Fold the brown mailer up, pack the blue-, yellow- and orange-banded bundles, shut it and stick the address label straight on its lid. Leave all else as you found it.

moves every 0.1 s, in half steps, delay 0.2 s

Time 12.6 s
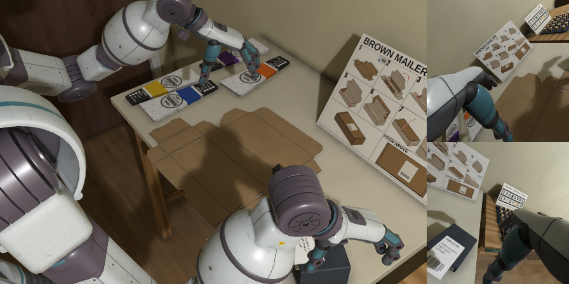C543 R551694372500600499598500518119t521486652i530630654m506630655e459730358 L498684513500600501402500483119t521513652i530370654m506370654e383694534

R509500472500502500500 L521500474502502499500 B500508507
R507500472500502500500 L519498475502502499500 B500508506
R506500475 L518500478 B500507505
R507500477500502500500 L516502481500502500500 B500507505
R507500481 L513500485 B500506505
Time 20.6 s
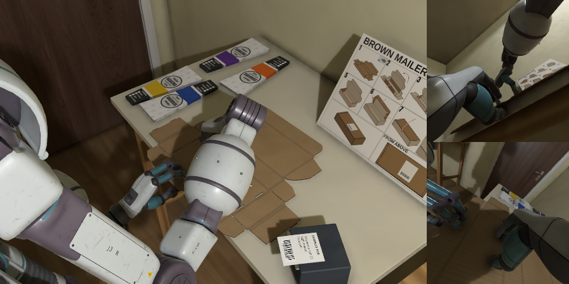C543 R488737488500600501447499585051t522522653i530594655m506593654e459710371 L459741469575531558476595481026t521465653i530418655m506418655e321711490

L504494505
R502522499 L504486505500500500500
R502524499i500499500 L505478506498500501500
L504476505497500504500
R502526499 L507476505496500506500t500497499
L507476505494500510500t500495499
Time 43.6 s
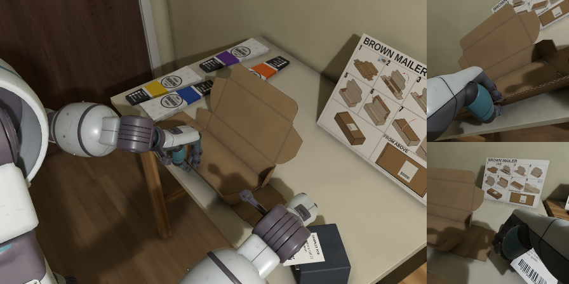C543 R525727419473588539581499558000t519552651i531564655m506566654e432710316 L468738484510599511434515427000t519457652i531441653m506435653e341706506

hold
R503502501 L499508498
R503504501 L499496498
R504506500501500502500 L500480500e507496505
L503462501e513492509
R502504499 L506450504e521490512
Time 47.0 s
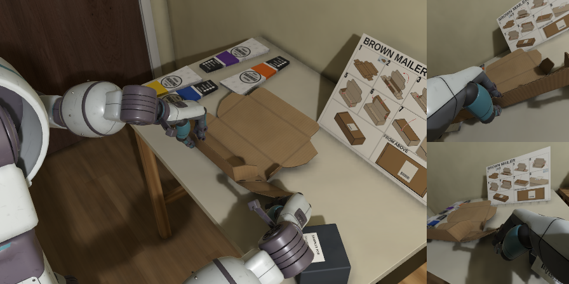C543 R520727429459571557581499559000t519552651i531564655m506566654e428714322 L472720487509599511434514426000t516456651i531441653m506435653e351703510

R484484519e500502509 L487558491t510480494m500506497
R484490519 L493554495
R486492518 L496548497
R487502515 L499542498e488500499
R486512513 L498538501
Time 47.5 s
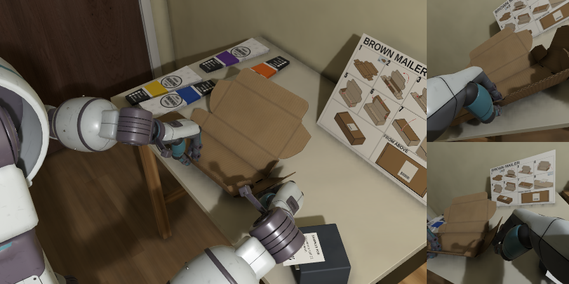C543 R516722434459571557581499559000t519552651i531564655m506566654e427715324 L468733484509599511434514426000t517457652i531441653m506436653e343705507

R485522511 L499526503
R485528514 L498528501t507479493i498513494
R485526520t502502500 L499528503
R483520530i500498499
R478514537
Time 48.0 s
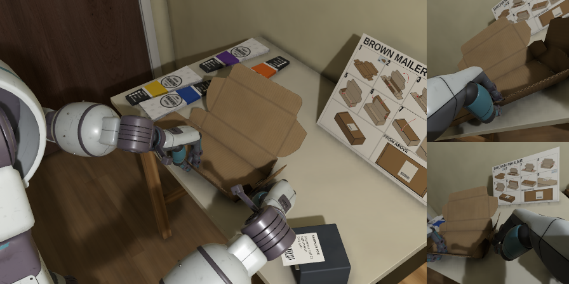C543 R512726437459571557581499559000t519552651i531564655m506566654e424715326 L468738484510599511434515426000t517457652i530441653m505436653e342705506

R470512543
R468518544i500501501
R477504540e488510526
R485492529t501501500e494508520
R487484524e497504517 L497528504
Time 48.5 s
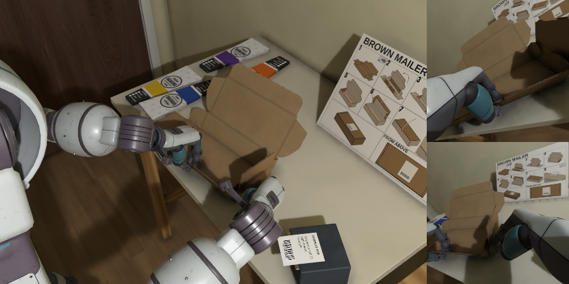C543 R506730444458570557581500559000t519552652i531564655m506566654e419717330 L468738483510599510434514426000t516457651i529440653m505436653e342705506

R491470522e502502514
R489458523
R484462523
R483466526
R482476531
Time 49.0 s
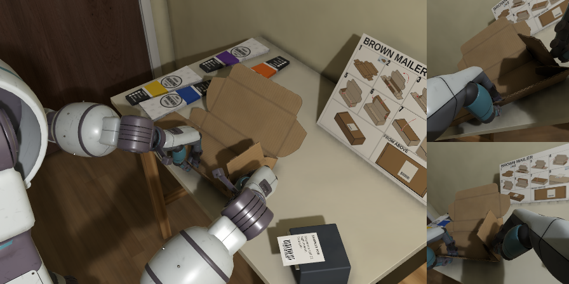C543 R503725449459571557581499559000t519551652i531564655m506566654e419718334 L468738483510599510434515426000t516457651i529440653m505436653e342706506

R481482534
R485492525
R493498514t502506498i499497498m500498499
Rt504515495i499490496m500495498
Rt505523490i498484492m500492496
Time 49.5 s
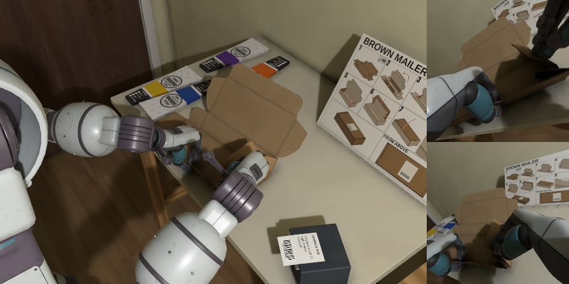C543 R498719456459571557581499559000t519552652i531564655m506566654e419719337 L468738483510599510434515426000t516457651i529440653m505436653e342706506

Rt505523491
hold
R504502503m501494497
hold
hold
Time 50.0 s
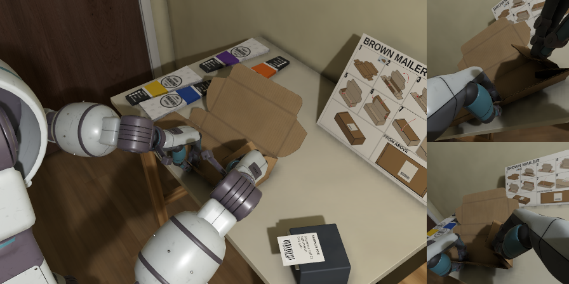C543 R498718456458571557580499559000t518555651i531563654m505564653e419719338 L468738483511599510434515426000t516457651i529440653m505436653e342706506

R516482506500498500500t505516494i498489495m500496498
R535450512499494498500t504499499i499502499m500506500
R544430514497492495500t503483502i500516501m500511501e577494523
R537434513497490493500t503478502i501516501m500518502
R522450509494492492500t501479502i500512501m500514501
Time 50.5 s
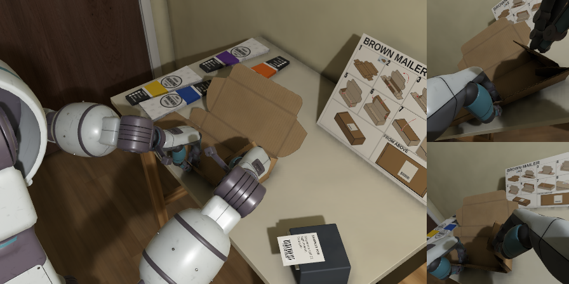C543 R500714456458571556579499561000t518555651i530564654m506566653e424719339 L468738483511599510434515426000t516457651i529440653m505436653e342706506

R511466508493494490500t500486500i500509500
R493482508491498486500t500494500
R468496511490500483500t501499500i499503500
R445504511489500481500t501502501
R431508509490502478500
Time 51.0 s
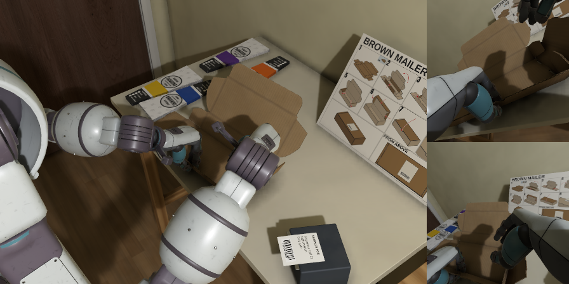C543 R505702458461577550576496565032t521531653i531583655m506584654e437717341 L468738483510599510434515426000t516457651i529440653m505436653e342706506

R434518505490502478500t500501500
R445528500491502482500
R458546496491500486500
R466562494492500488500e437502475
R474570497494502492500e439500478
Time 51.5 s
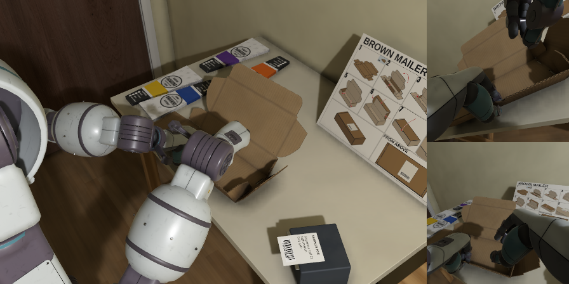C543 R490706459477587543575488565031t522532653i529583655m506584654e426718337 L468738483510599510434515426000t516457651i529440653m505436653e342706506

R482568500497502495500e450498479
R495562503e470498483
R505558506e483498493
R511552510
R514544511
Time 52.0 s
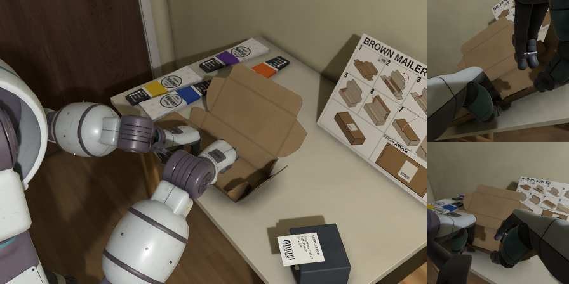C543 R484720458483590540575485565031t522532653i529583655m506584654e413718332 L468738483511599510434515426000t516457651i529440653m505436653e342706506

R511540510
R511536510
R509526509
hold
hold
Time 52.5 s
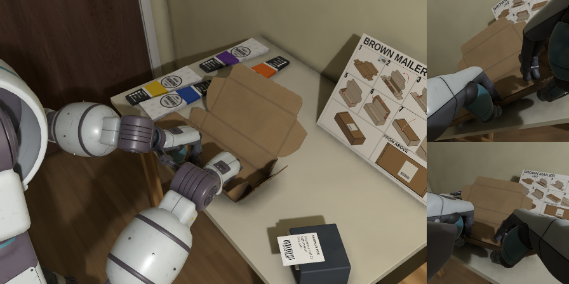C543 R487732460483590540575486565031t522532653i529583655m506584654e412718332 L468738483510599510434515426000t516457651i529440653m505436653e342706506

R503502501i500499500
Rt500503500i500496500m500496500
R503504501t500505500i500495500m500495500
R504506503i500494500m500495500
Rt500504500i500494500m500495500
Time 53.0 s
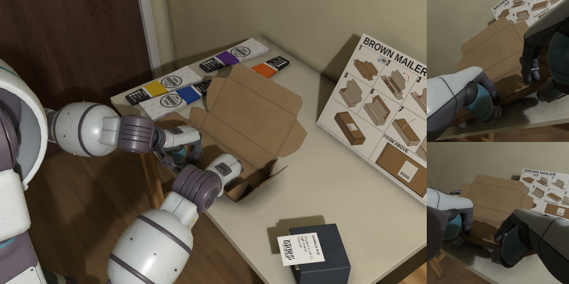C543 R487734460483590540575485565028t522533653i529581655m506582655e412718332 L468738483510599510434515426000t516457651i529440653m505436653e342706506

R504506503t500504500i500494500m500495500
R501506502t500504500i500494500m500495500
R501506502t500504500i500494500m500495500
R501506502t500504500i500494500m500495500
R504508503t500504500i500494500m500495500
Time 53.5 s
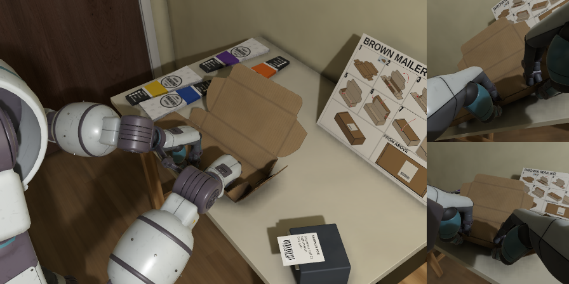C543 R487735460483590540575485565013t522540653i529572655m506574655e412718332 L468738483510599510434515426000t516457651i529440653m505436653e342706506

R504510503t499499500i500495500m500495500
R504510503m500495500
R501512502498500501500t500505498i500496498m500499499
Rt501516496i500491496m500497498
Rt502525492i500486494m500494497
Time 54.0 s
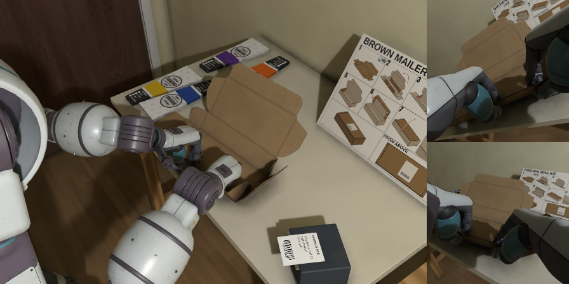C543 R488735461484590540575485565006t521540653i529565655m506568655e412718332 L468738483510599510434515426000t516457651i529440653m505436653e342706506

Rt503527491i499486494m500492497
Rt503525491
Ri499485493
L495524504t504490497i500507497m501503499
Rt503524491i500484493 L495518507t500499500i500501500m500501500
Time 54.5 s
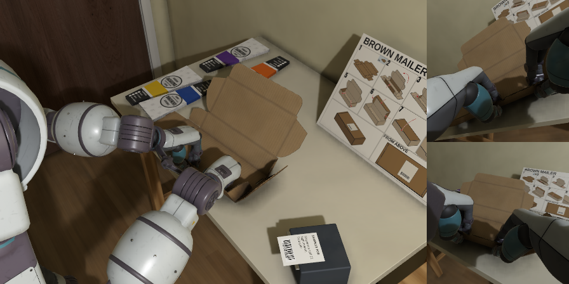C543 R487736460483590540575485565000t521545653i528562654m506565653e412718332 L468738483510599510434515426000t516457651i529440653m505436653e342706506

L491508509t500501500i500499500m500499500
L490498507
L489482505t499501500i500500499m500499500
L488464499t499501500i500500499m500499500
L488448493t499504500i500498499m500497499e507492510
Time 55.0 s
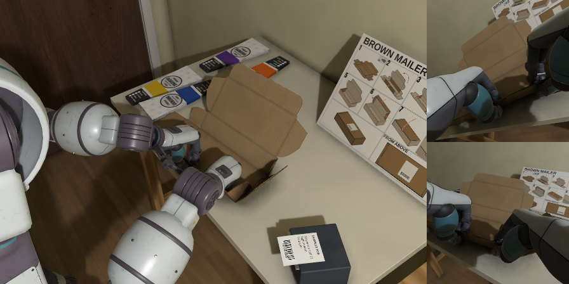C543 R488736460483590540575485565000t522544653i531561654m506565652e412718332 L467737484509599510434514426002t517458652i529437654m505434653e341706507

L485440487i500497500e511492510
L485440487t499503499m500498500e512494507
Rm501497499 L487450491t500502499i500499500e511498504
L485462510495502498500t502500501i500495501m500495501e485490516
L474474539487506491500t504499502i500492501m500495501e441472539
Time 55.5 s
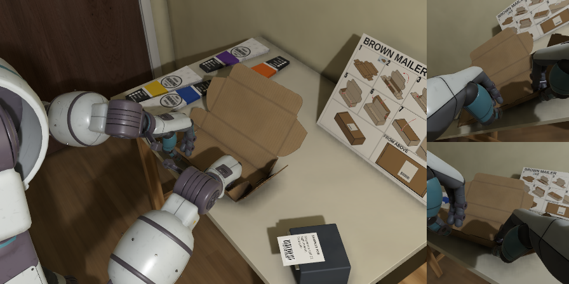C543 R488736461483590540575485565000t522545653i531562654m506565653e412718332 L464723482510599511434515426009t515463651i529435653m505431653e342704509

L460480570480510485500t504497502i500492501e392448561
L450488590473512482500t504497501m500498501e357424573
L449488602471514476500t502497500i501497500e342400578
L449494606468514475500e341380576
L451496610466514474500
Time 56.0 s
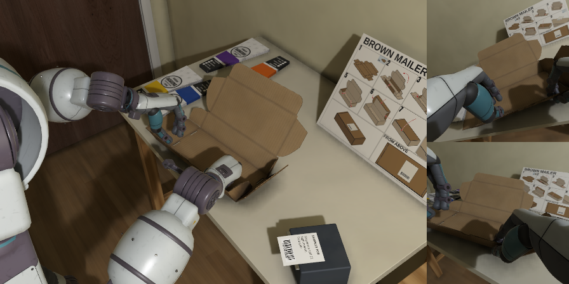C543 R488736461483590540575485564000t522545653i531562654m507565653e412718332 L456717495520598496430511429014t520461653i529426654m505426654e325695519

L460496610466512474500
L472500609466510476500t501499500
L492514608466506481500
L516528612468502484500
L537542613472500487500
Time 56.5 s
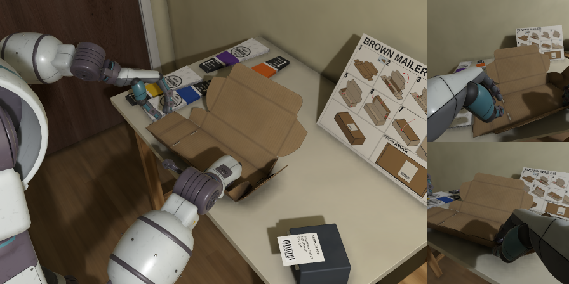C543 R488736461484590540575485564000t522545653i531562654m507565653e412718332 L447715520537587467424507435013t521459653i530425654m505426654e294665535

L550550609477500489500
L558550594483498493500
L562546574
Ri498484492m500498499 L564540551e571532508
L567536534500500500500
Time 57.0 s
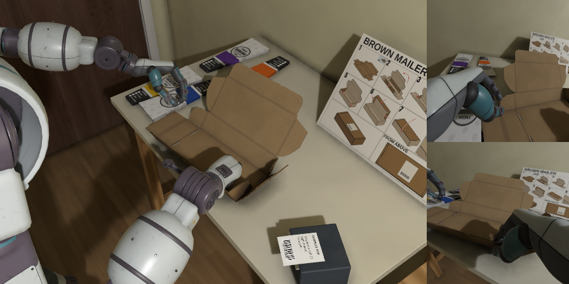C543 R488736461484590540575485564000t522545653i531562654m507565653e412718332 L457725545544574450424500434013t522459653i530425654m505426654e302658543

L553528519
hold
L505506502
R501510497
hold
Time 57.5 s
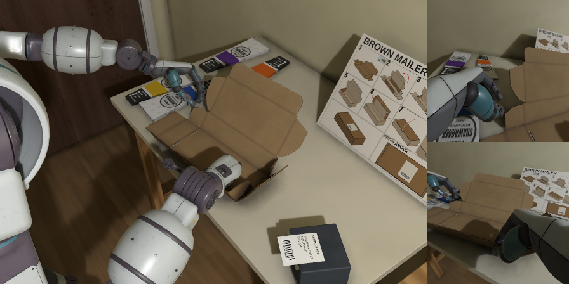C543 R488736461483590540575485565000t520545653i526562653m506566653e411718332 L469731552544574449424500435013t522459653i530425654m505426654e316664544

hold
hold
hold
L503502501
hold
hold
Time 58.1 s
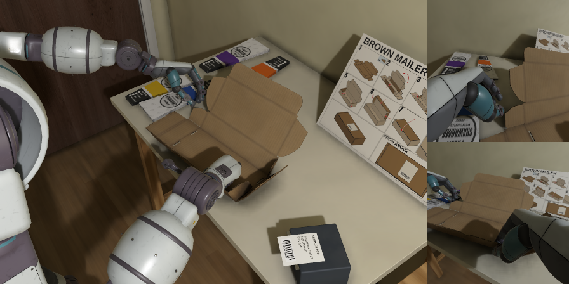C543 R487736461483590540575485565000t520545653i526562653m506566653e411718332 L469731552544574450425500434013t522459653i530425654m505426654e316665544

hold
hold
Le497522484
Le494542469
Le494552461
Rt505525490i503483492m500498500 Le497552461
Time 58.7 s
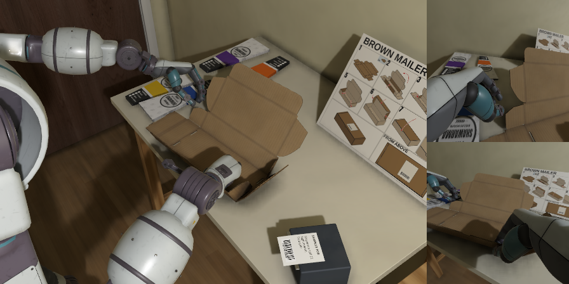C543 R487736461483590540575485565000t520545653i526562653m506566653e411718332 L469731552544574450425500434013t522459653i530425654m505426654e316666543

L501500502e500554458
Le503556454
Le505556451
Le508552452
L500502500
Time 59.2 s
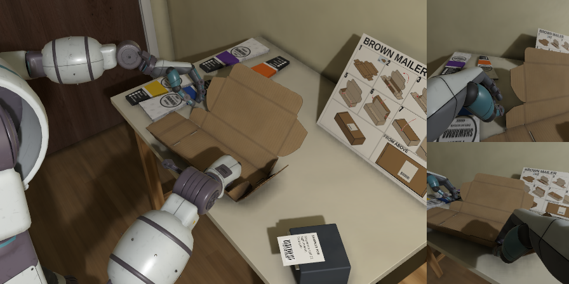C543 R487736461483590540575485565000t520545652i526562653m506566653e412718332 L469731552544574449424500435013t522459653i530425654m505426654e315680533

hold
hold
hold
L514522487500498500500t500498500i500501500m500503500
L526538472t500496500i500504500m500505500
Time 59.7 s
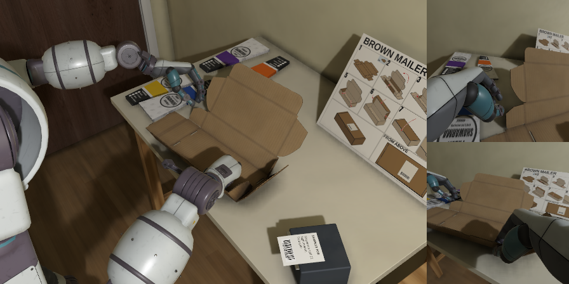C543 R488736461483590540575485565000t520545652i526562653m506566653e411718332 L469731552544574449424500434013t522459653i530425654m505426654e316686527

L526540466500498500500t500496500
L516518473t500496500i500504500m500505500
L493502466t500497500i500504500m500503501
L478492455t501498501i500504500m500503501
Rt505525491i503482492 L478482449498498501500t501500501i500504500
